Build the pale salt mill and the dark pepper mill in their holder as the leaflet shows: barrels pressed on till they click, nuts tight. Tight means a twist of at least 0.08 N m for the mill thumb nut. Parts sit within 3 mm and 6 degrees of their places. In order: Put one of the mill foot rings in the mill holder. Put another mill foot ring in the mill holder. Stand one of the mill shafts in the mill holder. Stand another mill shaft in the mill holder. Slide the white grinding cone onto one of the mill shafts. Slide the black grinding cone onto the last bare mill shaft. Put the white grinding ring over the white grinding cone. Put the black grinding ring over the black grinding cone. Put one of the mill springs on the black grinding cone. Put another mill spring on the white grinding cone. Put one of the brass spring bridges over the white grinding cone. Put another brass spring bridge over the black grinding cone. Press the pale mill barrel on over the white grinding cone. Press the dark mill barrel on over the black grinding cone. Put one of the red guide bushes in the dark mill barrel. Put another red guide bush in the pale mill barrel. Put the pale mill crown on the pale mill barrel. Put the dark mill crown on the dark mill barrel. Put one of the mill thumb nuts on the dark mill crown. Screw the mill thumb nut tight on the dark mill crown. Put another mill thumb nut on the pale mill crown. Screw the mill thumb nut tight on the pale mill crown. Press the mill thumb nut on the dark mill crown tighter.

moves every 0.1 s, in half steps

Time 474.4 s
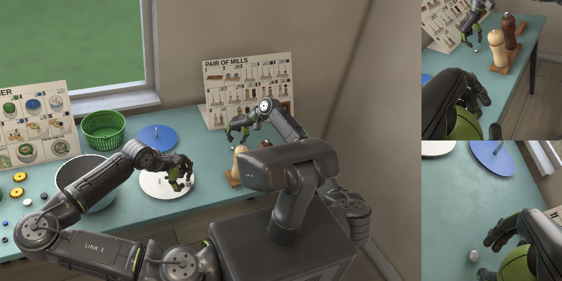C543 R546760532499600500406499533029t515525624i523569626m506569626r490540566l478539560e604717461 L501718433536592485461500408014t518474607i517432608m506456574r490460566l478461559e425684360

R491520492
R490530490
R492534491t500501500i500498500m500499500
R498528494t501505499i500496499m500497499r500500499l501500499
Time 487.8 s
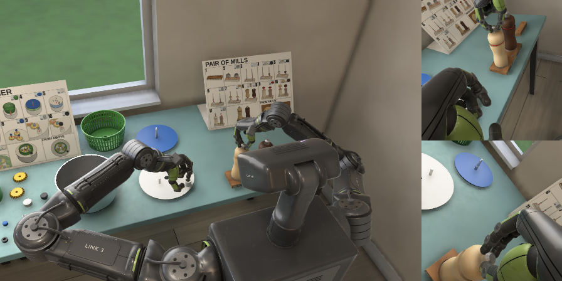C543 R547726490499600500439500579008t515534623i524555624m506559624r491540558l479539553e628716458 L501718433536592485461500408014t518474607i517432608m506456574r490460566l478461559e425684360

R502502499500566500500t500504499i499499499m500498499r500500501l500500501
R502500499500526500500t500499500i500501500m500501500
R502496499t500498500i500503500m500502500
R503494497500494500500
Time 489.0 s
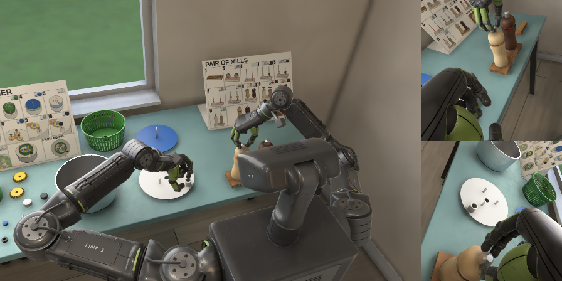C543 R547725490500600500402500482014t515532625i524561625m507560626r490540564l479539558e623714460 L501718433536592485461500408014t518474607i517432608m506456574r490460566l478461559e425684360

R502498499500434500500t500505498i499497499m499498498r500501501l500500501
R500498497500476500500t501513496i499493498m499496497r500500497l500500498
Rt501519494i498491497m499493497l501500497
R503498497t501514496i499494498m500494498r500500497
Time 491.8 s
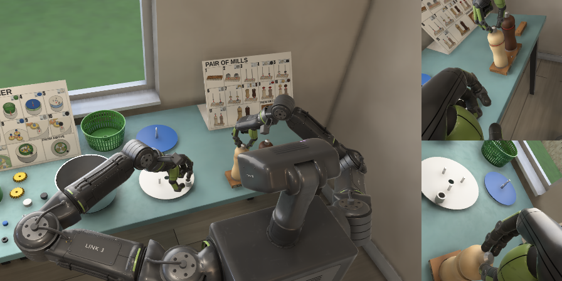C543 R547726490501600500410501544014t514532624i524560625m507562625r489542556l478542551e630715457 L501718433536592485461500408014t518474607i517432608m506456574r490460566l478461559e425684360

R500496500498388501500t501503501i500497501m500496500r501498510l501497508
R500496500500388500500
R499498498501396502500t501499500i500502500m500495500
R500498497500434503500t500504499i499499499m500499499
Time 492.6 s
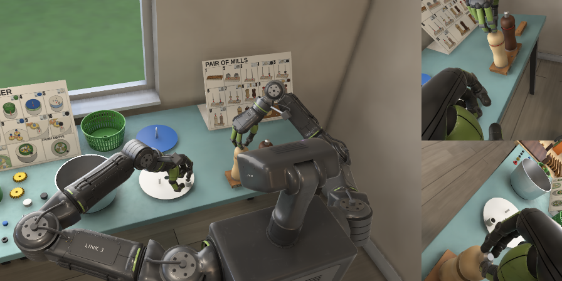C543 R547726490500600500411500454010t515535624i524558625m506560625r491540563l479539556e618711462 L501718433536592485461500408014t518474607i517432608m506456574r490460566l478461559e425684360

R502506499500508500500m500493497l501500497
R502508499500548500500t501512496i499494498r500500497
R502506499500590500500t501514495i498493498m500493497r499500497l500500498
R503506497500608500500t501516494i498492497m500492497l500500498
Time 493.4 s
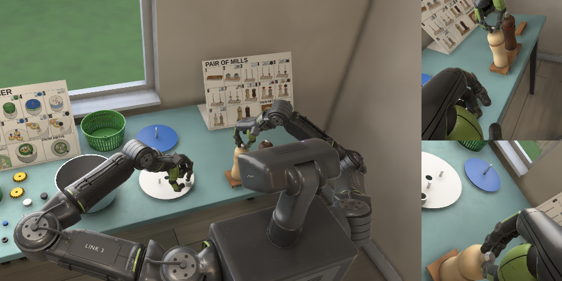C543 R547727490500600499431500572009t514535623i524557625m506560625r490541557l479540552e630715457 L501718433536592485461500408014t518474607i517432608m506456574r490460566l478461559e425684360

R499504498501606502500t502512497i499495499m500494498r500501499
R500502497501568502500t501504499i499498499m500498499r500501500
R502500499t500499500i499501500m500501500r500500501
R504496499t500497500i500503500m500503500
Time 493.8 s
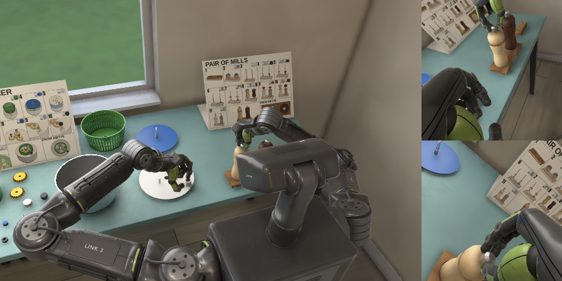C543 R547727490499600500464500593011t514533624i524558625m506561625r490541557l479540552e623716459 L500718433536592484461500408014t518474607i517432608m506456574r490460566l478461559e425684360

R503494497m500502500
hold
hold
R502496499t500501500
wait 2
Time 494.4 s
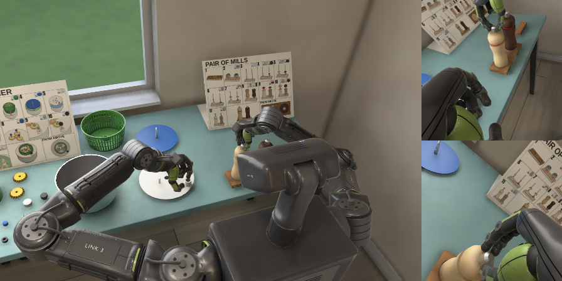C543 R547726490499600500464500593014t514532624i524560625m506563625r490541558l479540552e623715459 L501718433536592485461500408014t518474607i517432608m506456574r490460566l478461559e425684360

hold
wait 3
R504496499499454498500
R504496499499408498500
R504496499500390500500
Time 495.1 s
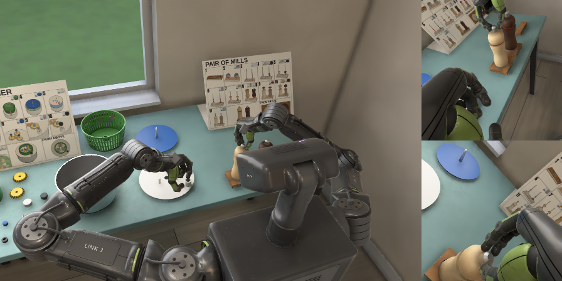C543 R547726490500600499436501576014t514532624i524560625m506563625r490541558l479540552e628715458 L500718433536592485461500408014t518474607i517432608m506456574r490460566l478461559e425684360

R504498499500388503500
R503498500500388503500
R500498500500388503500t501503500i500501500m500496500r500499508l500499508
R499498498500388500500
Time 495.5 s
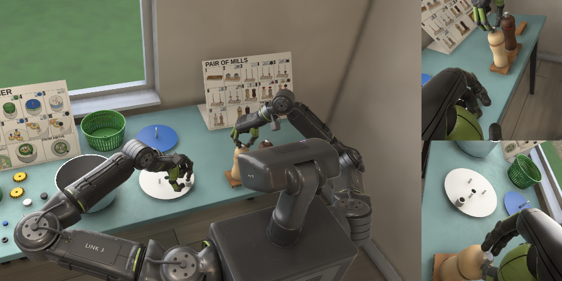C543 R548726490500600499400500504014t514532624i524561625m506562625r490541559l479540553e627714459 L501718433536592485461500408014t518474607i517432608m506456574r490460566l478461559e425684360

R499498498500394500500t501498500m500496500
R500498497500434503500t501504499i499497499m500499499l500500502
R502498499501476502500t501512496i499494498m500497498r500501498l500500498
R503498497t501519494i498491497m499495497r500500497l501500497
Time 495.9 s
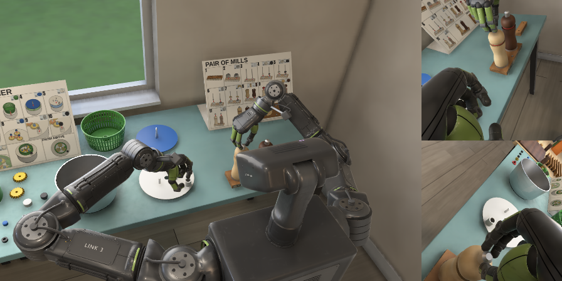C543 R547726490499600500411499454012t515534624i524561625m506560625r490540565l478539559e618711462 L500718433536592484461500408014t518474607i517432608m506456574r490460566l478461559e425684360

Rt501514496i499493498m499496498
R502502499t501509497i499494498r500500497l501501497
R502506499500508500500r500500497
R502506499500548500500l500500498
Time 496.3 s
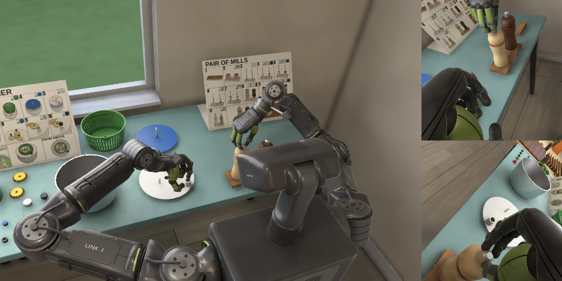C543 R547726490499600500411500455010t514535623i524561625m506560624r490540562l479540556e619711462 L501718433536592485461500408014t518474607i517432608m506456574r490460566l478461559e425684360

R502506499499590498500t502511497i499493499r500500497l500500498
R503506497500610500500t503513496i498492498m500496499l500500498
R503504497501612502500t503514495i498491497m500495498r500501497l500501498
R500504497501612502500l500501498
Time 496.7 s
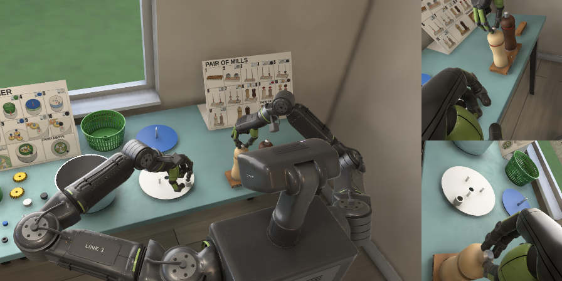C543 R547726490500600500402500518009t513536623i524560625m505559624r491540559l479540553e630715458 L501718433536592485461500408014t518474607i517432608m506456574r490460566l478461559e425684360

R499506498500614500500t504513496r499501498
R499506498500614500500r499501499l500501499
R499504498501606502500t503510497i498493498m500496499
R500502497501568502500t501503499i499498499m500499499r501500500
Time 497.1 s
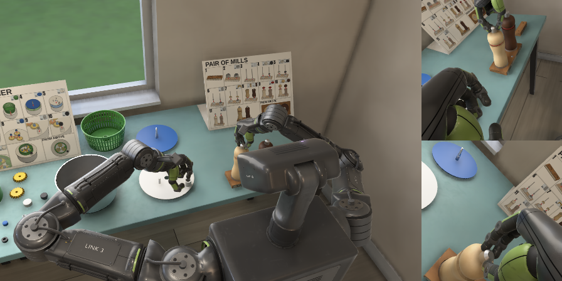C543 R547727490499600500455500589008t512536623i524560625m505559624r490542557l478542551e626715459 L501718433536592485461500408014t518474607i517432608m506456574r490460566l478461559e425684360

R500500497t500499500i500501500m500501500l500499501
R503496497t500498500i500502500m500502500
R504494499500494500500
R502492499500454500500
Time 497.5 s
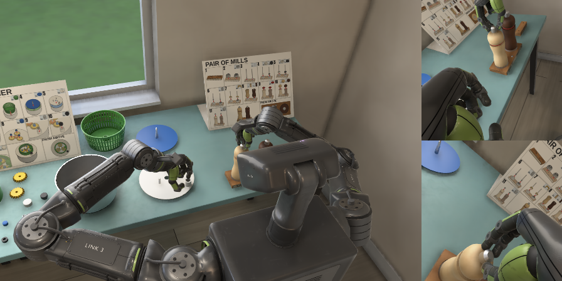C543 R547726490499600500462500593013t512534623i524563625m505561624r491541557l478541552e624714459 L501718433536592484461500408014t518474607i517432608m506456574r490460566l478461559e425684360

R502494499499412498500
R504496499500392500500t500501500
R504496499501388502500
R503496500500388503500
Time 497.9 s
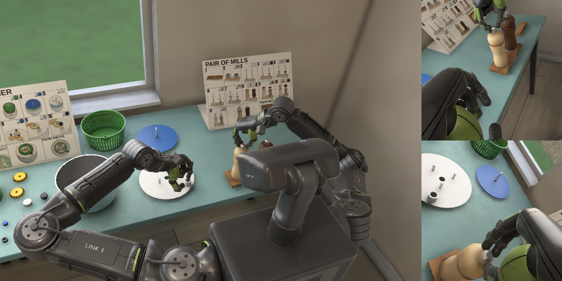C543 R548726490501600500410501544013t512534623i524563625m505561624r491541557l478541552e631714458 L501718433536592485461500408014t518474607i517432608m506456574r490460566l478461559e425684360

R500496500500388503500t503502501i500496500m501497501r499499509l501498507
R499498498500388503500i500501500
R499498498500396500500t503497501i500501500m501497501
R499498498500434500500t501501500i499498500m500500499
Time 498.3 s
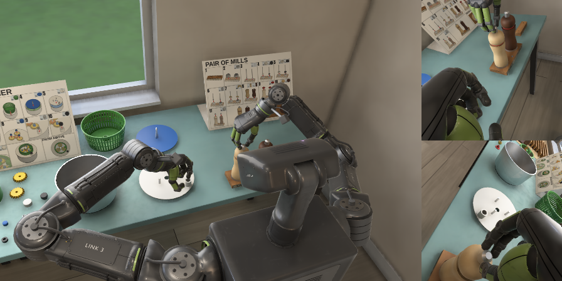C543 R547726490500600499407500464013t515534624i524563625m506559625r490540565l479539559e621711461 L501718433536592485461500408014t518474607i517432608m506456574r490460566l478461559e425684360

Rt501509497i499493499m500497498r500500499l500501499
Rt502516495i499491498m499495497r500500497l501500497
Rt501510497i499495498m500497499
Rt502510497i499494498m500496499r500500497l501500497
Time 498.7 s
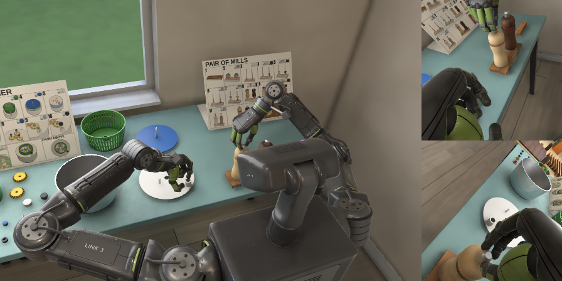C543 R547726490500600499411500455009t515535624i524561626m506558624r490540563l479539557e618710462 L501718433536592485461500408014t518474607i517432608m506456574r490460566l478461559e425684360

R502498499i499493498r500500497
Rl500500498
Rt501511497r500500497l500500498
Rl500500498
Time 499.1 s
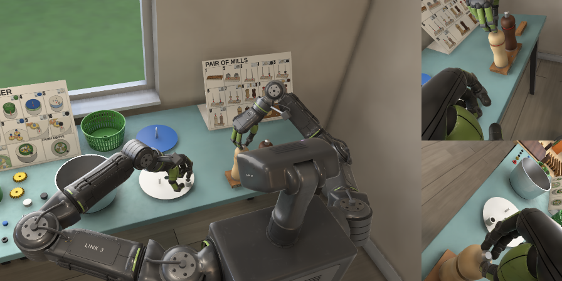C543 R547726490500600499411500455009t515535624i524561626m506557624r490540560l479539554e618710462 L501718433536592485461500408014t518474607i517432608m506456574r490460566l478461559e425684360

R502502499t501513496i498492497m500496498r500501497l500501498
R502506499500506500500t502513496i498491497m500495498l500501498
R502506499500546500500
R503506497502588499500t503515495i498491497m499495498r500501499l500501499
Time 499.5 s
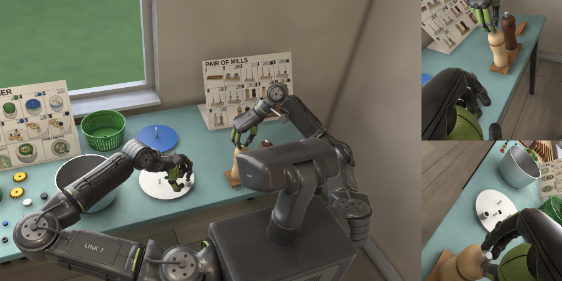C543 R547726490500600500403500477009t514535624i524560625m506557624r490541557l479540552e621712461 L500718433536592485461500408014t518474607i517432608m506456574r490460566l478461559e425684360

R505506496502608499500t503517494i498490497m499494498l500501499
R502506496500612500500r499501499
R500506497501614502500r499501499l500501499
R500506497501614502500m500494497
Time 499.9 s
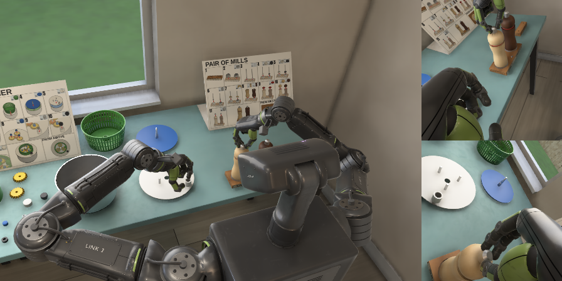C543 R547726490500600500417500556008t514536624i524561625m506557624r490542556l478541551e632714457 L501718433536592485461500408014t518474607i517432608m506456574r490460566l478461559e425684360

R500508497500612500500
R499506498500604500500t503512496i498492497m500495498
R499504498500566500500t501504499i499497499m500498500
R500500497500526500500t500499500i500501500m500501500
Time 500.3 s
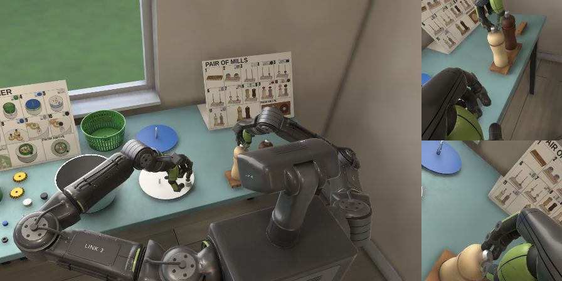C543 R547726490499600500464500593009t514535624i524561625m506557624r490542556l478542551e625714459 L500718433536592485461500408014t518474607i517432608m506456574r490460566l478461559e425684360

R503498497t500497500i500503500m500504500
R503496497500494500500t500497500i500504500m500504500
R502494499500454500500
R502494499499410498500i500501500m500502500r500500501l500500501
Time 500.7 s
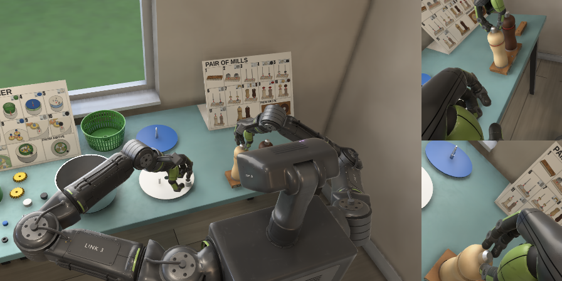C543 R547726490500600499443500582016t514532624i524565625m506561624r490542556l478542551e627714459 L500718433536592485461500408014t518474607i517432608m506456574r490460566l478461559e425684360

R504496499500392500500m500502500r500499502
R504496499501388502500t501499500r500499504l500500503
R503496500501388502500r500498503l500499501
R500496500498388501500t501504501i500495500m501497501r500499508l501497508
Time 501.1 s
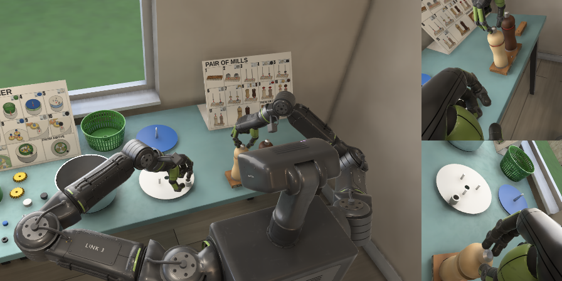C543 R548726490501600500401501514018t515531624i524564625m506563624r490541560l478541553e631713458 L501718433536592485461500408014t518474607i517432608m506456574r490460566l478461559e425684360

R499498498498388501500t501504501
R499498498500396503500i500495500m501496500
R500496500501434502500t500501500i500499500m500495500
R502498499t500508498i499496499m500497499l500501500
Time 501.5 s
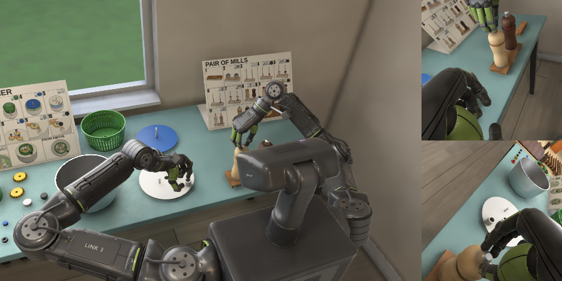C543 R547726490499600500411499455013t515532625i524561626m507559626r490540566l478539560e619710462 L500718433536592484461500408014t518474607i517432608m506456574r490460566l478461559e425684360

Rt501516494i498493497m499495497r500500497l501501498
R503500497500500500500t502519493i498492497m499494496
R502502499t501514495i499494498m499495497l501501497
R502506499500508500500i499493498m500494498r500500497
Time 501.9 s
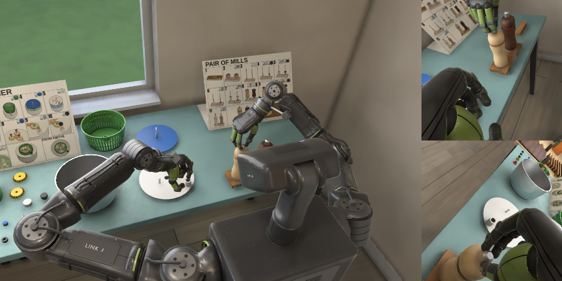C543 R547726490499600500411499455010t515536624i524561625m506559625r490540563l479540557e619710462 L501718433536592485461500408014t518474607i517432608m506456574r490460566l478461559e425684360

R502506499502546499500i499492498l501500498
R502506499502588499500t502515495i498492497m500493497r500500497l500500498
R503506497500610500500t503517494i498491497m500492496r500500497l500500498
R503506497498614501500t504518494l500500498
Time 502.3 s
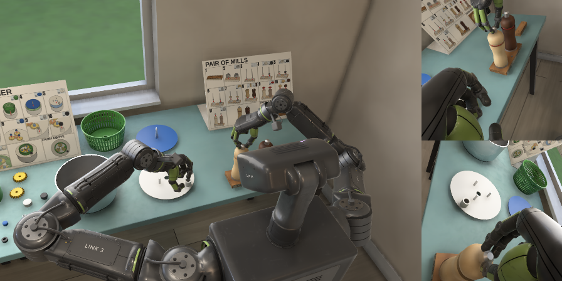C543 R547726490500600500402500518009t514535624i524560625m506559625r490540560l479540554e629713459 L501718433536592485461500408014t518474607i517432608m506456574r490460566l478461559e425684360

R500506497500614500500r500501497l500501498
R499506498500612500500m499492497l500501498
R499506498501614502500r500501498l500501498
R500506497501606502500t502514495i499493498m499494498
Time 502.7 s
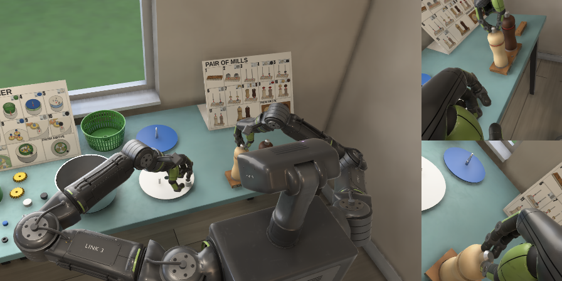C543 R547727490499600500446500584009t514535624i524560625m506559624r490541557l478541552e630713458 L501718433536592485461500408014t518474607i517432608m506456574r490460566l478461559e425684360

R500504497502566499500t501505499i500498500m500498500r500500501l500500501
R502500499502526499500t500499500i500501500m501501500
R504498499t500496500i500503500m501503500
R503494497i499503500m501503500
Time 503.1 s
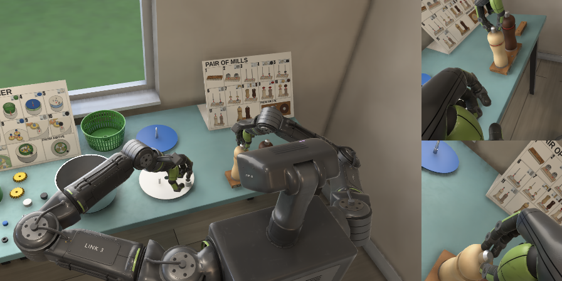C543 R547727490499600500464500593014t514533624i524562625m507561625r490541558l478541553e625713460 L501718433536592484461500408014t518474607i517432608m506456574r490460566l478461559e425684360

Rm500503500
R500494497500500500500t501498500m500501500r500499501l500499501
Rm500501500r500498503l500500502
Rr500498503l501498503
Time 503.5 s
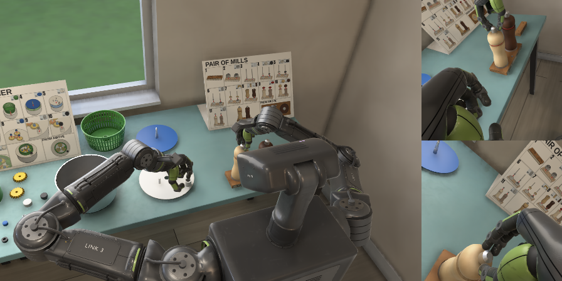C543 R547726490499600500465500593018t514531624i523563626m507563625r490540560l478541555e625712460 L501718433536592485461500408014t518474607i517432608m506456574r490460566l478461559e425684360

R502498499500492500500r500498503l501498503
R502498499500454500500r500500502l501499503
R503498500499412498500r500500502l500500503
R504498499500392500500l500500502
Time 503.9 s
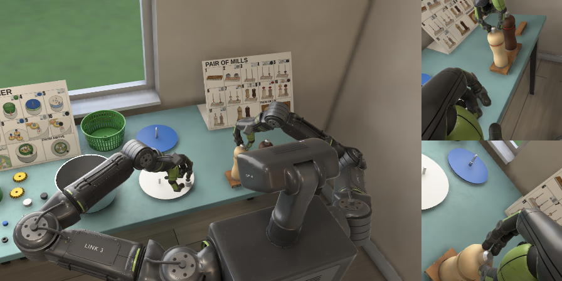C543 R547726490501600500428501570018t515530624i523563626m507563625r490539563l479539558e630713458 L501718433536592485461500408014t518474607i517432608m506456574r490460566l478461559e425684360

R504498499500388503500r500500502l500500502
R503498500498386501500
R500496500498386501500t500504500i500494500m499496500r500501502
R499496498500388503500
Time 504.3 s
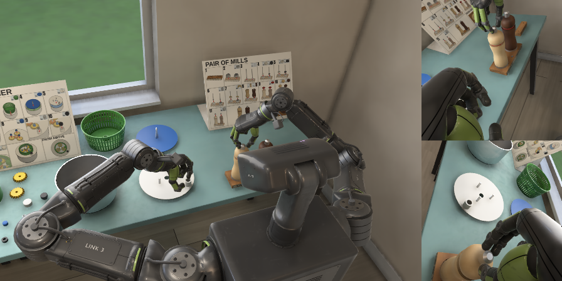C543 R547726490500600499400500492015t515532624i523561626m506562625r490539565l478539560e628712459 L501718433536592485461500408014t518474607i517432608m506456574r490460566l478461559e425684360

R499498498500396503500t500504500m500496500r500501501
R502498499501434502500t501500500i500498499m500501500
R502498499t501507498i500496498m500498499r500501499l500500499
Rt502514495i499493497m500495497r500500497l501500497
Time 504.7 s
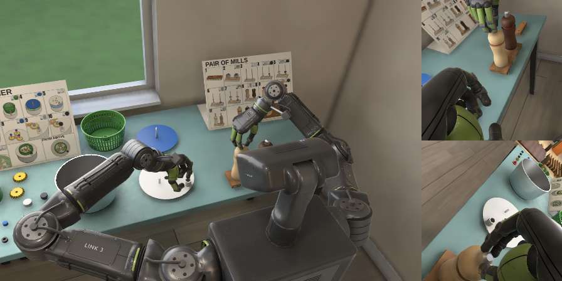C543 R547726490499600500411499454012t515533624i524559625m506561625r490540565l478539559e619710462 L500718433536592485461500408014t518474607i517432608m506456574r490460566l478461559e425684360

R503498497500500500500t502519493i498491497m500492496
R502502499i498491497r500500497
R500506500500508500500t501516495m499492497r500500497l501500497
R502506499502548499500
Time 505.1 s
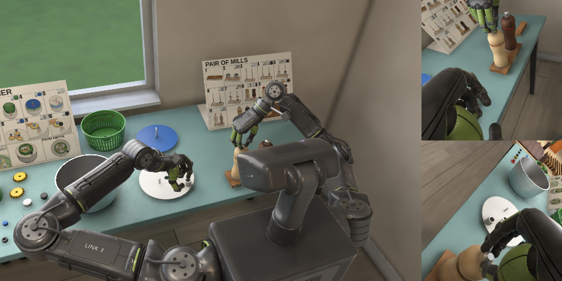C543 R547726490499600500408499460009t515535623i524558625m506560624r490540562l479539556e620710462 L500718433536592485461500408014t518474607i517432608m506456574r490460566l478461559e425684360

R503506497500590497500r500500497
R503506497500608500500r500500497l500500498
R503506497500612500500
R500506497500614500500
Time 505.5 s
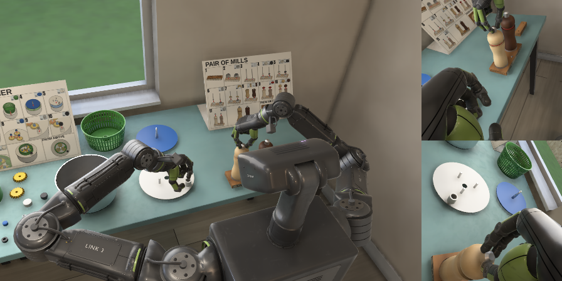C543 R547726490501600500407501537008t513535623i524557625m506560625r491540559l479539553e631712458 L501718433536592485461500408014t518474607i517432608m506456574r490460566l478461559e425684360

R497506497501614502500t504515495r500501498l500501498
R499506498501612502500
R500506497501606502500t504512496i499494498m500494497
R500502497500568500500t501504499i500498499m500498499r500500501l500499501
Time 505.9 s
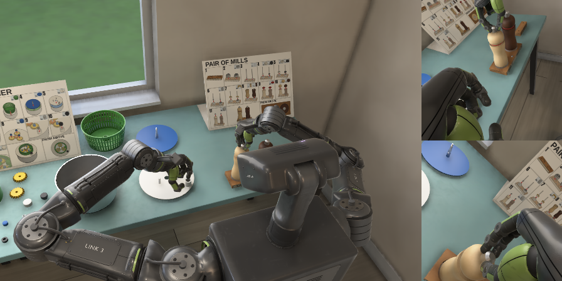C543 R547727490499600500454500589008t514535623i524557625m506560624r491541557l479540552e627712459 L501718433536592485461500408014t518474607i517432608m506456574r490460566l478461559e425684360

R500498497500524500500t499499500i500501500m500502500r500499501l500499501
R504496499t499497500i500504500m500504500
R503494497500494500500m500503500
R502492499500454500500
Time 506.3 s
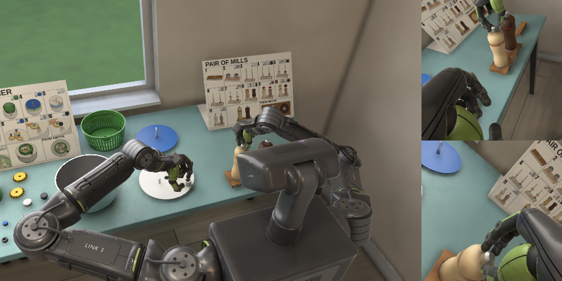C543 R547726490499600500458500591015t513532624i524561625m506563624r491540558l479539553e626712460 L501718433536592485461500408014t518474607i517432608m506456574r490460566l478461559e425684360

R502494499500412500500m500499500
R504496499500392500500t501499500i500502500m500499500r500500502l500500502
R504496499500388500500t501498501m500500501r500500503l500500503
R503498500500388503500t502498501i500502501r500500504
